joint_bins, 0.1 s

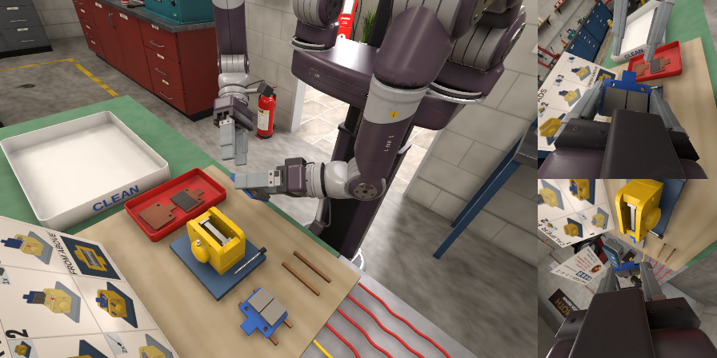R joints 6 35 34 116 -52 -56 115, 442 -82 244, 52 60 -60, -72 -8 -69, 44. L joints -3 52 33 100 -57 -71 -53, 457 -10 219, 44 -82 -37, -72 -7 -69, 84. Torso joints 875. Base. Camera 751 284 602, -57 -49 -66, -69 72 7

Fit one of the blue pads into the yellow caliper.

124 132 128 123 131 128 129 118 128 128 128 128 128 128 128 199 128 128 128 128
